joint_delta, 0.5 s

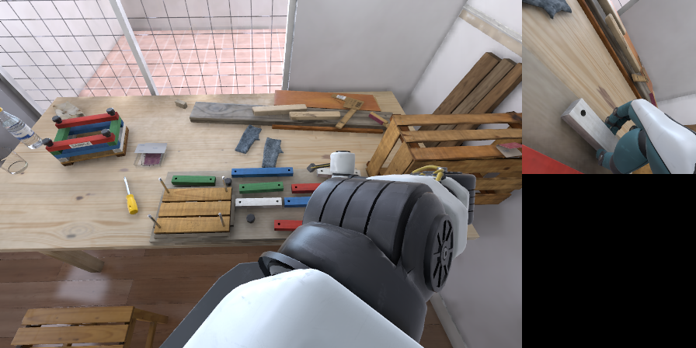R joints -37 53 74 2 -40 78, 146 -693 38, -27 -20 -94, 59 -81 0, 26, tips 15 25 124, 23 67 125, 6 67 125, -10 40 64, -21 39 58. Torso joints 450. Base. Head -51 54. Camera 35 -63 793, 38 -45 -81, -77 -64 0

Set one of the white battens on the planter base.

R342645634494458648484t504538485i498480493m499481492r500500495l500500496 B500500500
